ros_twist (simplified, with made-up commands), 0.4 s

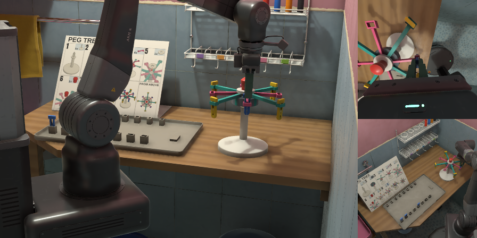R 531 11 208, 1 2 -100, -51 -86 -3, 7. Base. Camera -300 -1207 609, 43 85 -31, 90 -45 1

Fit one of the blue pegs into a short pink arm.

twist: {linear: {x: 0.000, y: 0.000, z: -0.025}, angular: {x: 0.00, y: 0.00, z: 0.00}}
gripper: {position: 0.000}
cmd_vel: {linear: {x: 0.000, y: 0.000}, angular: {z: 0.000}}
